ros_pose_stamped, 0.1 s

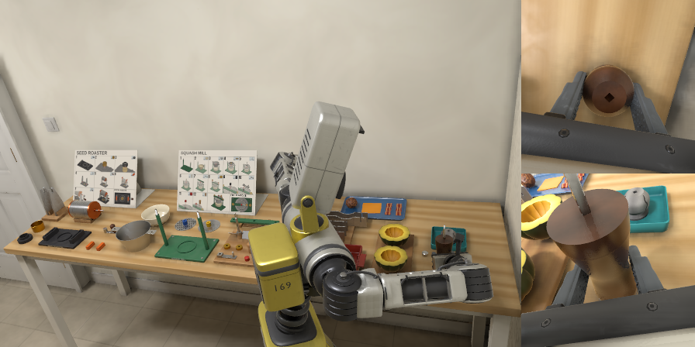R 512 136 70, 23 87 -43, 97 -26 0, 47. L 201 752 23, -21 15 -97, 56 83 0, 52. Base. Camera -162 -960 1080, 9 89 -45, 97 -18 -16
right_pose: {position: {x: 0.5122, y: 0.1359, z: 0.0701}, orientation: {x: -0.671, y: -0.512, z: -0.424, w: 0.327}}
right_gripper: {position: 0.0472}
left_pose: {position: {x: 0.2012, y: 0.7524, z: 0.0228}, orientation: {x: -0.291, y: -0.948, z: -0.039, w: 0.125}}
left_gripper: {position: 0.0517}
base: {forward: 0.0000, left: 0.0000, turn_left: 0.000}

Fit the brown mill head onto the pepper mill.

right_pose: {position: {x: 0.5124, y: 0.1361, z: 0.0703}, orientation: {x: -0.671, y: -0.512, z: -0.425, w: 0.326}}
right_gripper: {position: 0.0372}
left_pose: {position: {x: 0.2018, y: 0.7511, z: 0.0333}, orientation: {x: -0.289, y: -0.948, z: -0.038, w: 0.125}}
left_gripper: {position: 0.0417}
base: {forward: -0.0002, left: 0.0000, turn_left: 0.000}
